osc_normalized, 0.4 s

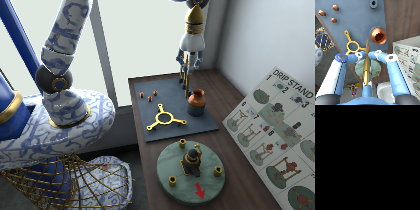R 549 -5 235, 1 1 -100, 71 -71 0, 6, tips 0 -12 144, 9 5 143, -9 5 143. Base. Camera 311 -586 574, 14 75 -64, 98 -19 -1

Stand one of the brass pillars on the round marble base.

[-0.147, -0.558, 0.050, 0.002, -0.006, -0.138, 0.90, 0.000, 0.000, 0.000, 0.000, 0.000, 0.000, 0.000, 0.000, 0.000, 0.000, 0.000, 0.000]
